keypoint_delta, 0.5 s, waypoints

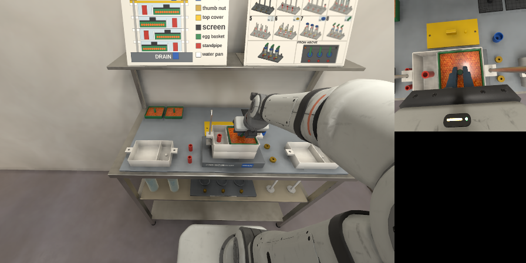R 188 420 441, 0 88 48, 100 0 -1, 12. Base. Head 1 43. Camera 572, 0 68 73, 100 0 0

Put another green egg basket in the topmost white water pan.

R500520498512498502488498502 E499500
